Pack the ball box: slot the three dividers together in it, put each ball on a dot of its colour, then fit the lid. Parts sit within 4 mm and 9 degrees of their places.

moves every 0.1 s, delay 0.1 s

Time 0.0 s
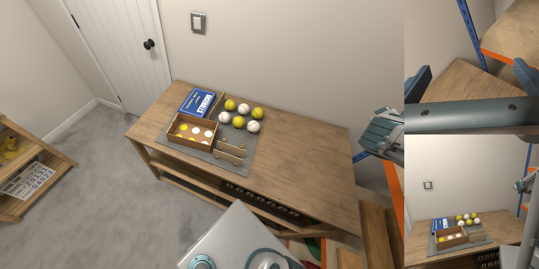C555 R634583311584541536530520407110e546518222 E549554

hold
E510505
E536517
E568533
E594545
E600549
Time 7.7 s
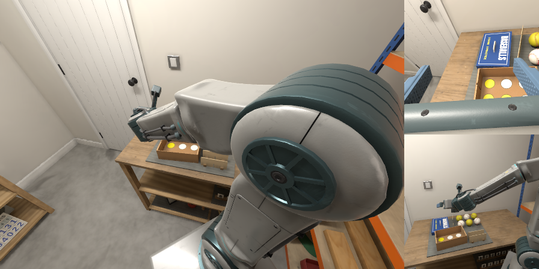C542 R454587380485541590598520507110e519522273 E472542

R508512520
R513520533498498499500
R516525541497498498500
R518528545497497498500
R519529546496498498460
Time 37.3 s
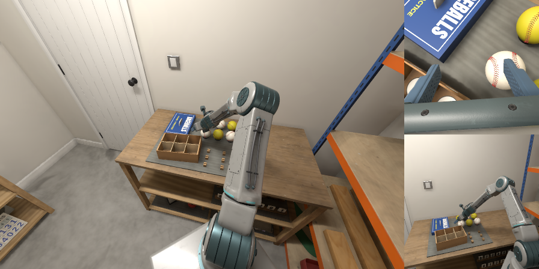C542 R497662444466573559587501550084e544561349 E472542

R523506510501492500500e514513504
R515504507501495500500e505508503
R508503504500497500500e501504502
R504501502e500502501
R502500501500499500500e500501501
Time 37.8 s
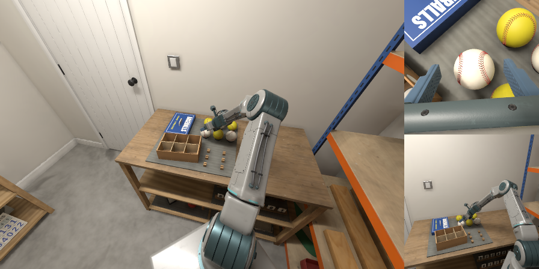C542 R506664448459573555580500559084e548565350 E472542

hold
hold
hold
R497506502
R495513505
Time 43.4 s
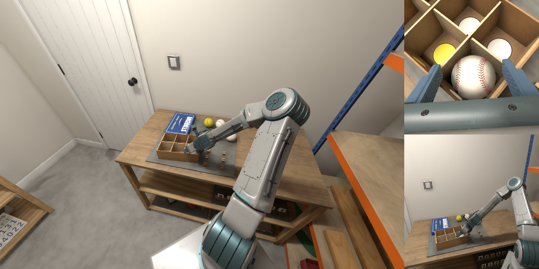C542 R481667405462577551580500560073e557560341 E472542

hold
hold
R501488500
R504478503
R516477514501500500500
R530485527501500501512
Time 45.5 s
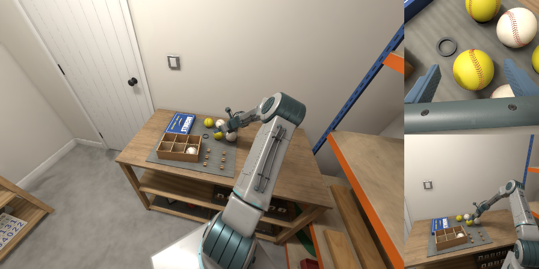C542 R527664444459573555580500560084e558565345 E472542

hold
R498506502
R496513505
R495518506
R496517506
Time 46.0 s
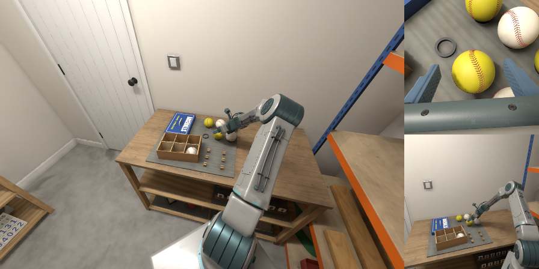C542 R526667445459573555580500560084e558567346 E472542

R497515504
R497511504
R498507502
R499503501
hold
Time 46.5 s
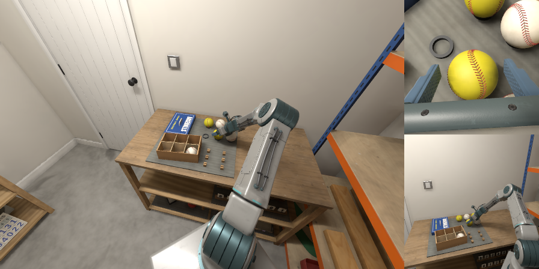C542 R525674447459573555580500560084e558572350 E472542

R500500500
R499500500500500500480
hold
hold
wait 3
R500489500
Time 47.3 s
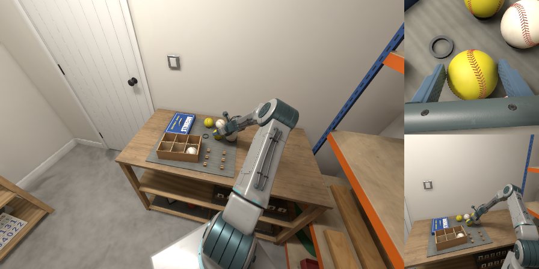C542 R525674447459573555580500560070e558572350 E472542

R499476499
R494460496
R487453491499500500500
R476456485
R464466478499500499500
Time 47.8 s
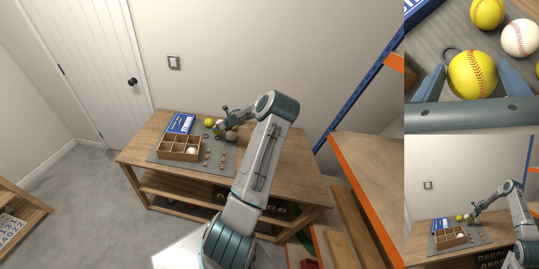C542 R521657445459574554580500560070e549557343 E472542

R457481473499500499500e483474483
R453492470
R452500469499499500500
R452502469
R451502469
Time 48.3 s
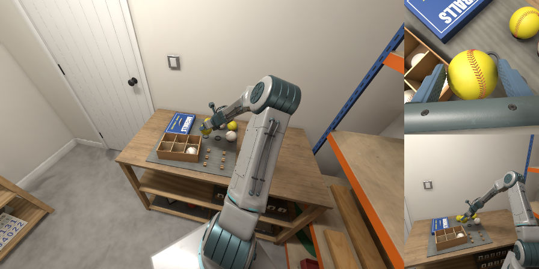C542 R501651432460575553580500560070e543549337 E472542

R452502469499500500500
R452502469
R452502470499499499500
R457502472
R463501476499500500500
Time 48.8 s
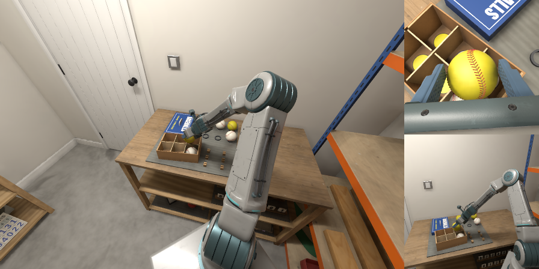C542 R473652415461576552580500561070e537546337 E472542

R472501482
R480500488
R488500493
R494499496
hold
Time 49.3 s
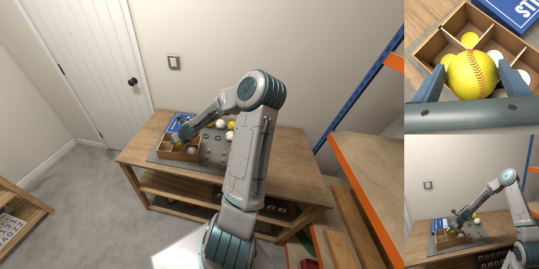C542 R462653407461576552580500560070e534546338 E472542

hold
R500500500
hold
R500501500
R500509500
R500519500
R501526500500500499500
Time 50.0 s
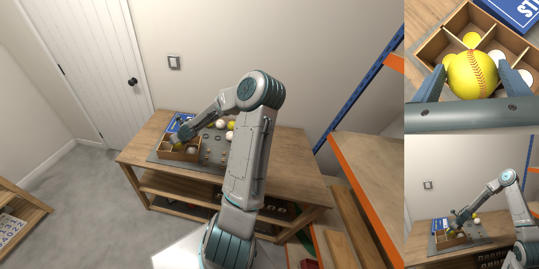C542 R462655407461576552580500560070e536550342 E472542

R501527499
R500523499
R500518500
R501510500
R500505499500500500510
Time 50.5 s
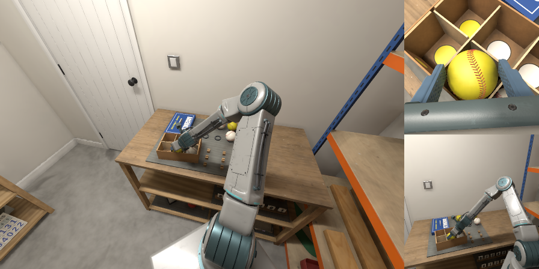C542 R462666407461576552580500560070e540559349 E472542

hold
hold
hold
hold
R500500500500500500492
hold
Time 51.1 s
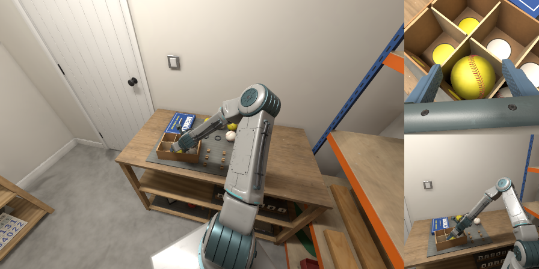C542 R462667407461576552580500560080e541560350 E472542

hold
hold
hold
R501488500
R503475501
R512463504
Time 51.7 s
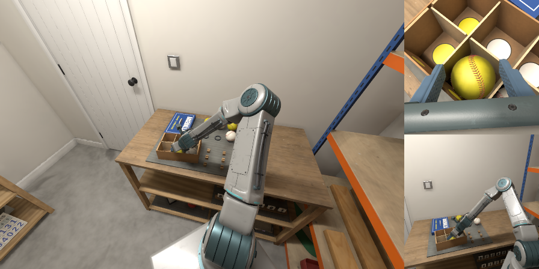C542 R462664407461576552580500560072e539556346 E472542

R523461509501500501512
R538472515
R549490518
R554503520
R555508520501500501500
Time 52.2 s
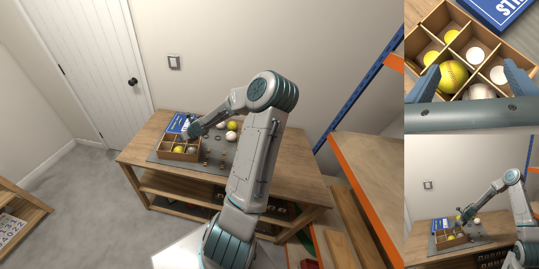C542 R479652414461576552580500560084e544546334 E472542

R555509520
R555510520
R553510520
R554510520
R555509520501501500500
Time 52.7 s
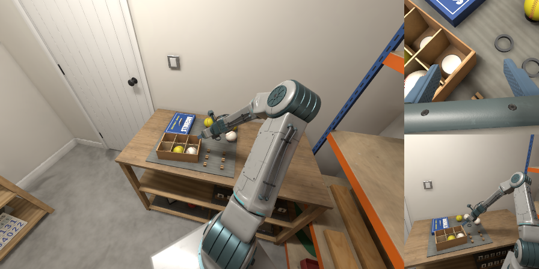C542 R505656423460575553580500560084e555552334 E472542

R554509520
R553510520
R553509520501500501500
R548508517
R542507515
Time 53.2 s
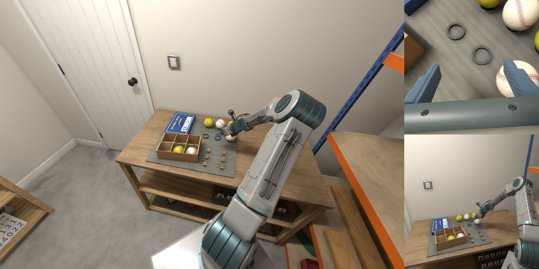C542 R535662434459574554580500560084e565561336 E472542

R531505512
R522504509
R514502505
R507502502e499502503
R503500501e497499502
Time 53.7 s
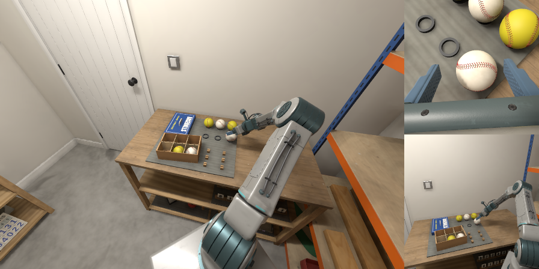C542 R548664439459573554580500560084e567566339 E472542

hold
hold
hold
R498506503
R497513505
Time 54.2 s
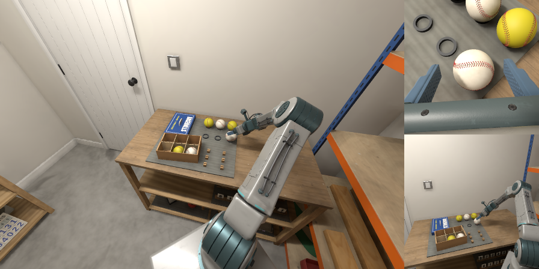C542 R549665440459573554580500560084e566566340 E472542

R496518506
R496518506
R496515505
R497512504
R498507502
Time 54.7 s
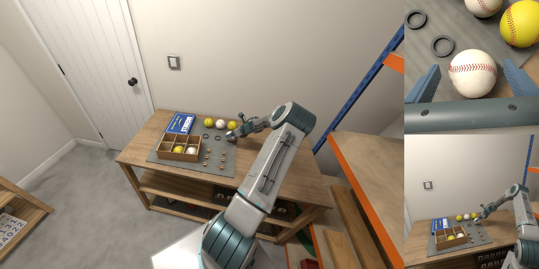C542 R547673442459573554580500560084e567572344 E472542

R499504501
hold
hold
R500500500500500500481
hold
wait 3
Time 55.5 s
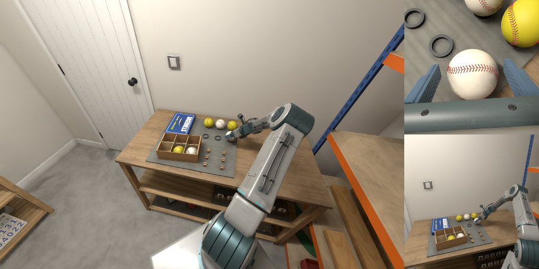C542 R546674442459573554580500560083e567573344 E472542

hold
hold
hold
R500500500500500500493
R500500500500500500504
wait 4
R500487500
R498474499
R492459497
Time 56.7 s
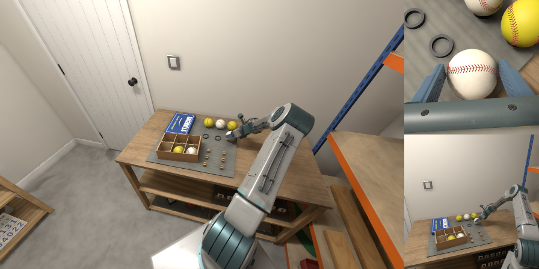C542 R546671442459573554580500560071e565570343 E472542

R484453495
R471457491
R457467487e477469486
R449482485499500499500e480477490
R446493484e481483494
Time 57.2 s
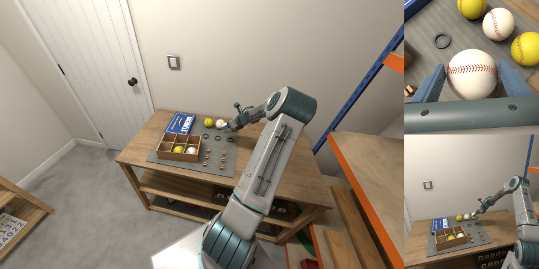C542 R533652438460574554580500560071e555553336 E472542

R443500483
R443502483500499500500
R444502483
R445503483
R449502485499500500500
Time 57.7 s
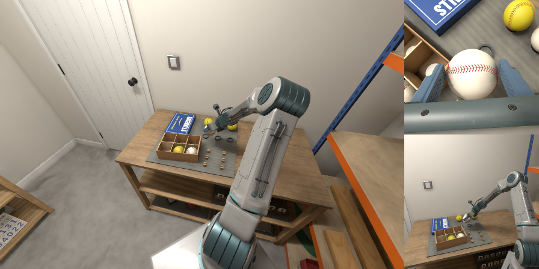C542 R503652429460574553580499560071e546549336 E472542

R456502487
R467501490
R478501492
R487500496
R492500498
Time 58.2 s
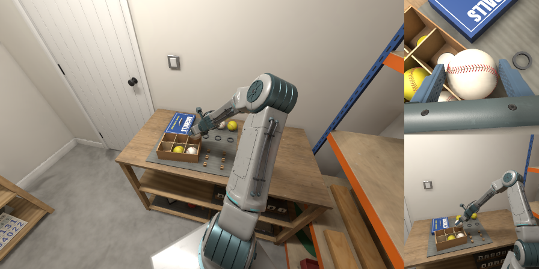C542 R486653424460575553580500560071e541548338 E472542

R496500499
hold
hold
hold
R500508500
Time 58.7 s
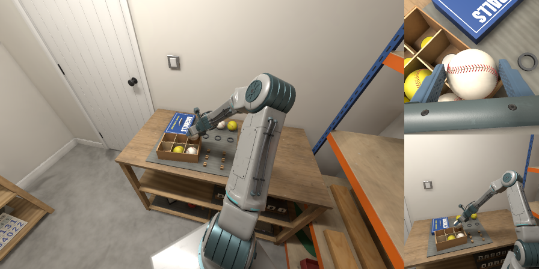C542 R484653424460575553580500560071e541548338 E472542

R500518499
R501525500
R501526500
R500522499
R500517499
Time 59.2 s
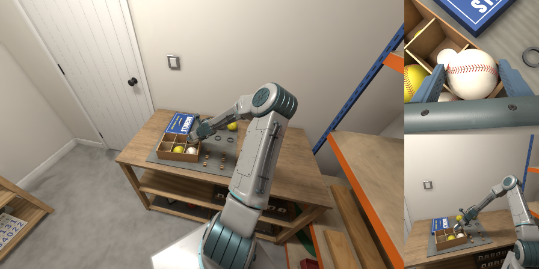C542 R484664423460575553580500560071e550560345 E472542

R500510499
R500505500500500499510
hold
hold
hold
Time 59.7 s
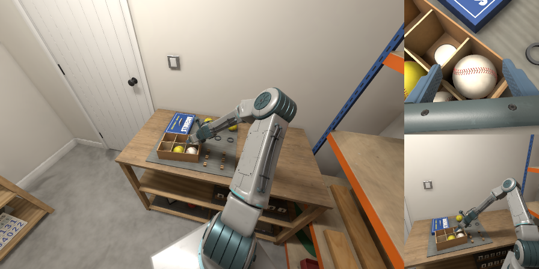C542 R484667424461575553580499560081e551562347 E472542

hold
R499500500500500500491
hold
hold
hold
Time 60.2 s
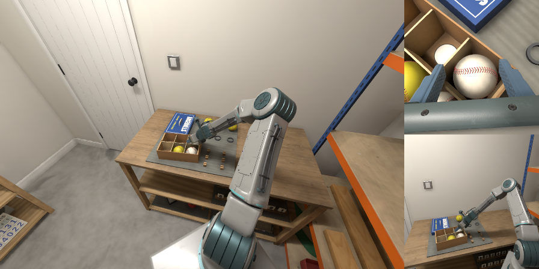C542 R484667424461575553580499560072e551562347 E472542

hold
R501488501500500501500
R503477505
R511477519501500501500
R518486535502500501512
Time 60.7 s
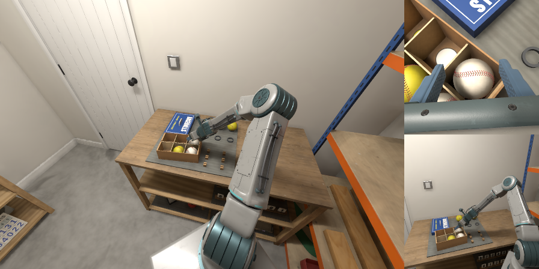C542 R486660427460574553580500560072e547556344 E472542

R525496547502500501500
R527502550502500501500
R527506550502500501500
R528507551502500502500e495528522
R528506551e497531522
